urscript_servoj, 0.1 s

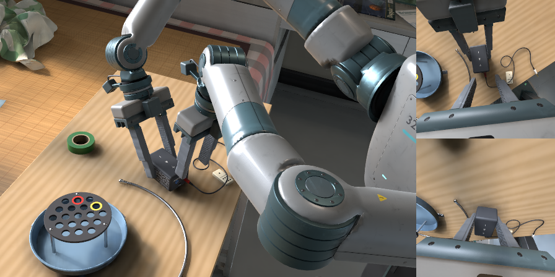R joints -36 119 7 112 141 -53 78, 436 -388 26, -16 47 -87, -95 -31 0, 55. L joints 95 -21 -88 87 -90 83 -144, 402 -315 83, 4 -14 -99, -95 -31 0, 56. Torso joints 586. Camera 793 316 755, -43 -65 -63, -88 47 12
servoj([-0.6270, 2.0830, 0.1180, 1.9609, 2.4566, -0.9176, 1.3574]) # right
rq_move(146) # right
servoj([1.6586, -0.3635, -1.5372, 1.5123, -1.5780, 1.4523, -2.5187]) # left
rq_move(144) # left
set_torso([0.586])

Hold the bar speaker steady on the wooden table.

servoj([-0.6367, 2.0808, 0.1212, 1.9614, 2.4540, -0.9095, 1.3565]) # right
rq_move(166) # right
servoj([1.6534, -0.3697, -1.5441, 1.5016, -1.5867, 1.4443, -2.5221]) # left
